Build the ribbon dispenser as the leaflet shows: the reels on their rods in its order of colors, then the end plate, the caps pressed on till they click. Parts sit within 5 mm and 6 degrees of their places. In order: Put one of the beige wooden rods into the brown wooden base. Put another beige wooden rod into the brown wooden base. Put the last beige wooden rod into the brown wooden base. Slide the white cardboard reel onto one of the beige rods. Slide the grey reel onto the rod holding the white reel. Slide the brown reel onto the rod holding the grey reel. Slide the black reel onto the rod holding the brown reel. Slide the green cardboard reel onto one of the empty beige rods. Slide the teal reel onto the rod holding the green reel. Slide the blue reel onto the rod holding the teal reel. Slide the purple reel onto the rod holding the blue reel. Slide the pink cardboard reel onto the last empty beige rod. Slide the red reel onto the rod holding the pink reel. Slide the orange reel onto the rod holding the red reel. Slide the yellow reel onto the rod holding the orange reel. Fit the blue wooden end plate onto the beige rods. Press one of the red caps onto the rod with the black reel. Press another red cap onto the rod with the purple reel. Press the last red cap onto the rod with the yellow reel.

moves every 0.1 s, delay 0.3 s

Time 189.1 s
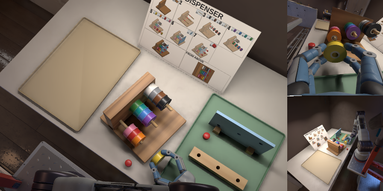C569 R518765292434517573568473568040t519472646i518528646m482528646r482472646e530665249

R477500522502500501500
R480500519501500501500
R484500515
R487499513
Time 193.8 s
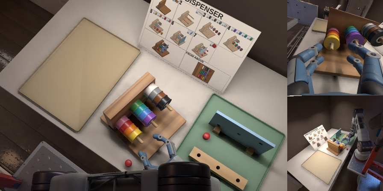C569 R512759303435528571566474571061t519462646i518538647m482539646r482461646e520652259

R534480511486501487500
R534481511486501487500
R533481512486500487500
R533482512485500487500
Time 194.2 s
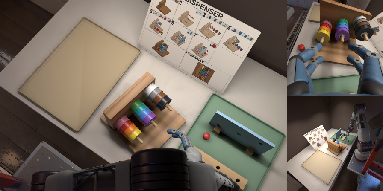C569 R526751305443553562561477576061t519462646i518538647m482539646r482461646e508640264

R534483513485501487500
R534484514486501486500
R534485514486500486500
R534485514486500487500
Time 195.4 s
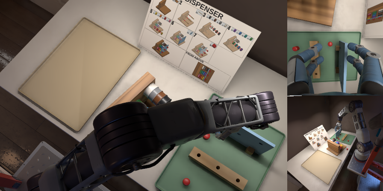C569 R568736320485598515554495584061t519462646i518538647m482539646r482461646e497634281

R505504503497500496500
hold
R500501500
hold
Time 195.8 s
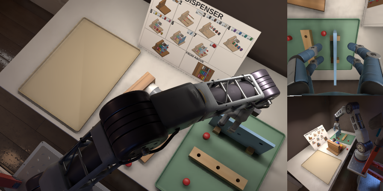C569 R576738324498600501555500584061t519462646i518538647m482539646r482461646e499638287

hold
hold
R505502495t500502500i500498500m500498500r500502500
R512505490500501500500t500505500i500495500m500495500r500505500
R521510484500502500500
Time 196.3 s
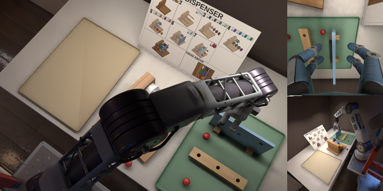C569 R577739324500600500554500584061t519462646i518538647m482539646r482461646e499638288

R525514480500502500500t500505500i500495500m500495500r500505500
R522519481t500505500i500495500m500495500r500505500
R515522487499501500500t500505500i500495500m500495500r500505500
R509519493t500505500i500495500m500495500r500505500
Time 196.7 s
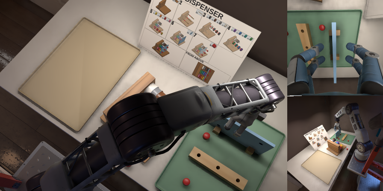C569 R583741320500600500556500583052t519466646i518534647m482535646r482465646e503640287

R505513497t500505500i500495500m500495500r500505500
R502506499t500505500i500495500m500495500r500505500
Rt500505500i500495500m500496500r500505500
R500500500t500505500i500495500m500496500r500505500
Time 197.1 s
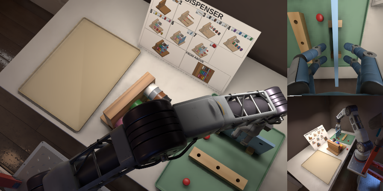C569 R589750315500600500557500582039t519473646i518528647m482528646r482471646e510646286

Rt500505500i500495500m500496500r500505500
Rt500505500i500495500m500496500r500505500
Rt500504500i500495500m500496500r500505500
Rt500504500i500495500m500496500r500505500
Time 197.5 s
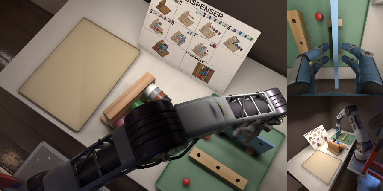C569 R589750315500600500557500582028t519479646i518523647m482524646r482477646e510646286

Rt500504500i500495500m500496500r500505500
Rt500504500i500495500m500496500r500505500
Rt500504500i500495500m500496500r500505500
Rt500504500i500495500m500496500r500505500
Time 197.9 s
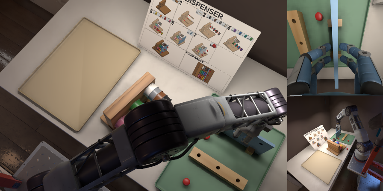C569 R589750315500600500557500582017t519484646i518517647m482519646r482482646e510646286

Rt500504500i500495500m500496500r500505500
Rt499500500i500499500m500496500r500505500
Rt500499500m500496500r500505500
Rt500501500i500497499m500499500r500501500
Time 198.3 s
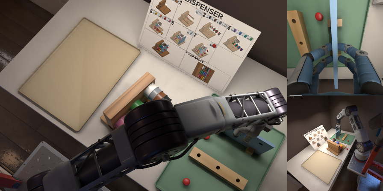C569 R589750315500600500557500582008t519489647i518512647m482515646r482488647e510646286

Rt500510496i500484493m500487494r500514493
Rt500519491i500472485m500475487r500526485
Rt500525486i500464478m500467480r500534478
R500499500
R500496500t500523487
R500491500
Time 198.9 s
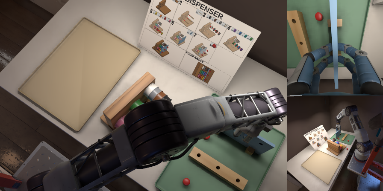C569 R589750315500600500557500582004t518490646i518511647m482511646r482491646e510646286

R500482500
R498476500500498500500
R493474500500495500500
R486476500500491500500
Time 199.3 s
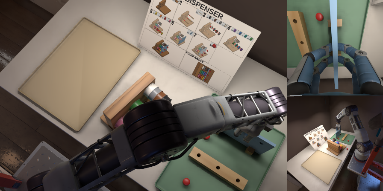C569 R589748315500600500557500582003t518491646i518510646m482511646r482491646e510646286

R477481500499487500500
R471488500498483500500
R467493500498481500500
R465496500499480500500
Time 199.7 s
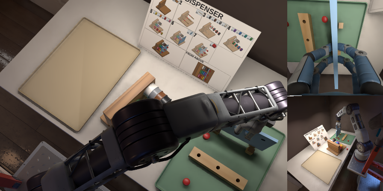C569 R585738314500600500549500587003t518491646i518510646m482511645r482491646e505641284

R464497500499480500500
R465497500498481500500
R465497500498481501500
R464499500498480501500
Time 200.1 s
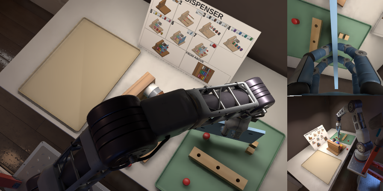C569 R571736314501600498524502597003t518491646i518510646m482511645r482491646e494633283

R464500500499480500500
R465500500499481500500
R465500501499481500500
R465501501498480501500
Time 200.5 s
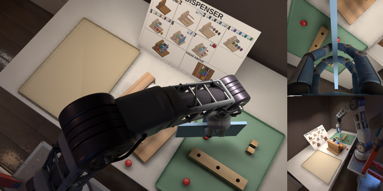C569 R556735314502600496495504600003t518491646i518510646m482511645r482491646e484627281

R464501501498480500500
R465502501498481500500
R465504502499481500500
R466507502499481501500
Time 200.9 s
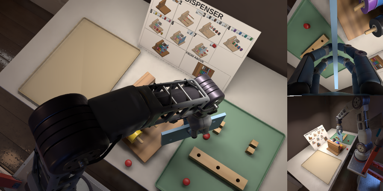C569 R542736314503600495468506594003t518491646i518510646m482511645r482491646e473622279

R468509502499481501500
R472511503499483500500
R479514504499487500500
R486515503499491500500
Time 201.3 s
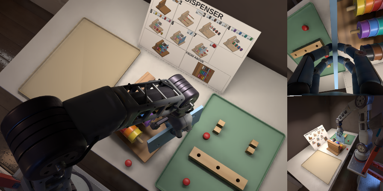C569 R526739315505600494440508580003t518491646i518510646m482511645r482491646e462619276

R493514503
R496511501
R499508501
R499504501
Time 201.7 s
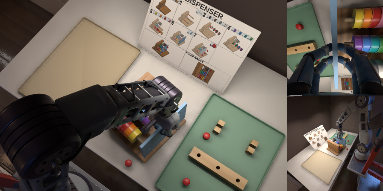C569 R520745316506600493430509571003t518491646i518510646m482511645r482491646e462619277

Rt500523486m500469482r500532480
hold
hold
hold
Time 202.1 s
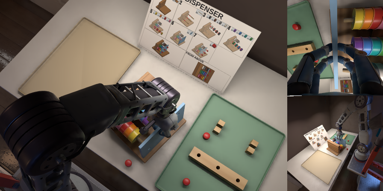C569 R519747317506600494430509571003t518491646i518510646m482511645r482491646e463619278

hold
hold
hold
hold
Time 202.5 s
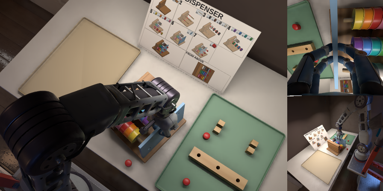C569 R519747317506600494430509571003t518491646i518510646m482511645r482491646e463619278

hold
hold
hold
hold
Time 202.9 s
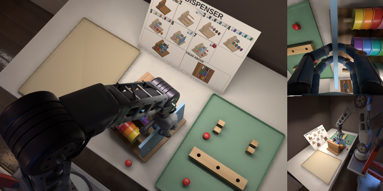C569 R519747317506600494430509571003t518491646i518510646m482511645r482491646e463619278

hold
hold
hold
hold
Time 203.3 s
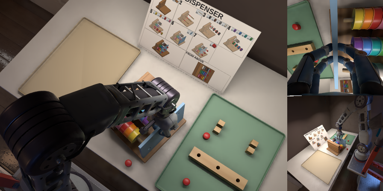C569 R519747317506600494430509571003t518491646i518510646m482511645r482491646e463619278

hold
hold
hold
hold
